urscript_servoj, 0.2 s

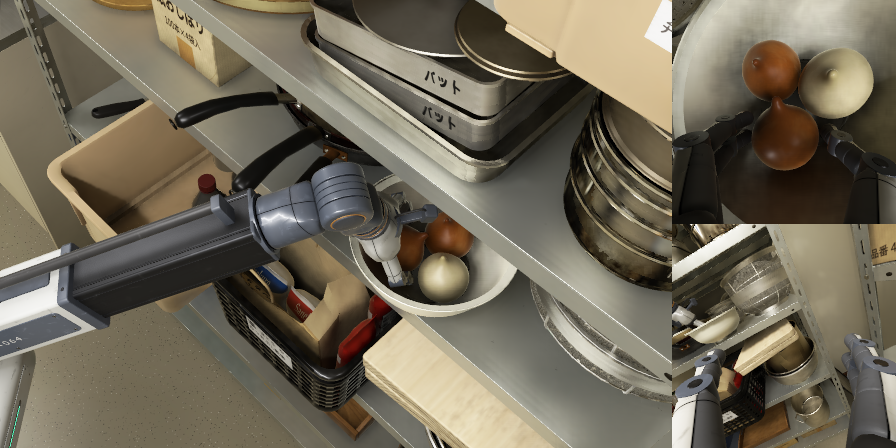R joints 23 96 32 80 -63 34, 654 -194 1235, 78 62 -10, 54 -74 -40, 126, tips 0 -75 146, 12 74 147, -12 74 147. L joints 7 114 232 -14 -87 80, 740 317 1261, 40 29 -87, 6 -95 -29, 74, tips 0 49 145, 12 -41 146, -12 -43 147. Torso joints 701. Camera 612 -296 2207, 3 57 -82, 100 0 3
servoj([0.4037, 1.6820, 0.032, 1.4006, -1.0993, 0.5934]) # right
rq_move(0) # right
set_thumb([0.000, -0.075, 0.146]) # right
set_index([0.012, 0.074, 0.147]) # right
set_middle([-0.012, 0.074, 0.147]) # right
servoj([0.1281, 1.9869, 0.232, -0.2398, -1.5244, 1.3969]) # left
rq_move(105) # left
set_thumb([0.000, 0.049, 0.145]) # left
set_index([0.012, -0.041, 0.146]) # left
set_middle([-0.012, -0.043, 0.147]) # left
set_torso([0.701])

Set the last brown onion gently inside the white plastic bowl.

servoj([0.1206, 1.9903, 0.230, -0.2609, -1.5144, 1.3933]) # left
rq_move(101) # left
set_index([0.012, -0.044, 0.146]) # left
set_middle([-0.012, -0.045, 0.147]) # left
